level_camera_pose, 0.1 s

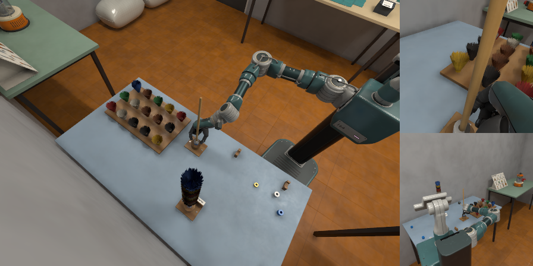R 37 837 437, -17 89 -42, -93 -1 37, 23, tips 15 20 124, 15 74 126, 7 44 74, -10 40 65, -21 39 59. Base. Camera 898, 6 87 49, 100 -6 0
R509709359483589458407499537023t500500500i500500500m500500500r500500500l500500500 B500500500

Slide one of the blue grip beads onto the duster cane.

R514707364483589458407499536026t500498500i500501500
